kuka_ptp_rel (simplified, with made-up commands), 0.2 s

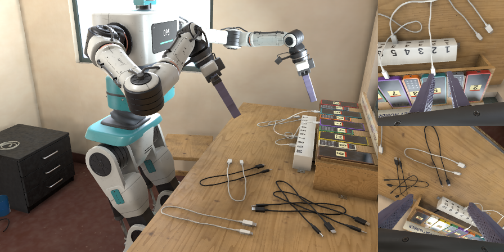R joints 70 39 -64 137 57 -101 61, 422 -105 224, 51 14 -85, -39 92 -8, 128. L joints 75 46 -70 74 65 -76 33, 653 348 156, 40 4 -92, -10 99 0, 30. Torso joints 355. Base. Camera 663 -1071 557, -35 86 -37, 93 37 0

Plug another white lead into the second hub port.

R: PTP_REL {A1 -0.07, A2 0.20, A3 0.07, A4 0.05, A5 0.03, A6 0.13, A7 -0.09}
L: PTP_REL {A1 -0.79, A2 5.31, A3 0.54, A4 3.32, A5 -1.98, A6 -2.06, A7 11.05}
